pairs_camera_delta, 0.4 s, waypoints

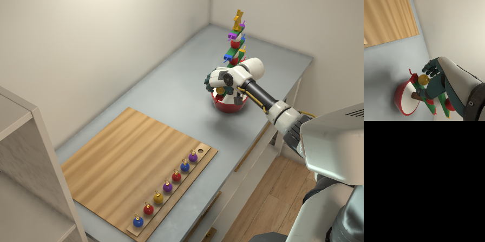R 145 -116 1407, 14 28 95, -96 -20 20, 48, tips 15 15 124, 21 78 125, 4 79 125, -12 79 122, -27 81 110. Base. Camera 1074, 0 -71 -70

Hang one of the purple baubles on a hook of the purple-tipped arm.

position x=-5 y=+8 z=-17 grip=+1 thumb thumb_x=+0 thumb_y=+0 thumb_z=+0 index index_x=+0 index_y=+1 index_z=+0 middle middle_x=+0 middle_y=+1 middle_z=+0 ring ring_x=+0 ring_y=+1 ring_z=+0 little little_x=+0 little_y=+0 little_z=+0 | base forward=+0 left=+0 turn_left=+0.0
